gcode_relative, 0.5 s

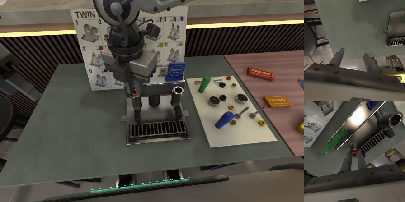R 339 17 161, 0 0 -100, -51 -86 0, 18. L 321 274 210, 0 0 -100, -35 -94 0, 59. Base. Head -6 55. Camera 111 -8 428, 57 -6 -82, -10 -99 0

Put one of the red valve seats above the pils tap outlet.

T1 G91 G1 X0.6 Y-0.6 Z-0.1 A0.0 B0.0 C0.0 S33.0
